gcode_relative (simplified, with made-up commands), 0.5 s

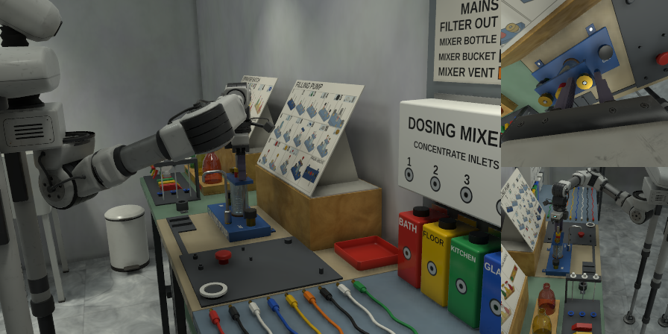R 687 135 158, 0 0 -100, -29 -96 0, 36. Base. Camera 315 -1135 485, 29 93 -23, 95 -31 -5

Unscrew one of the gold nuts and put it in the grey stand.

G91 G1 X-0.2 Y-0.8 Z-0.4 A-0.2 B0.0 C-63.4 S36.0
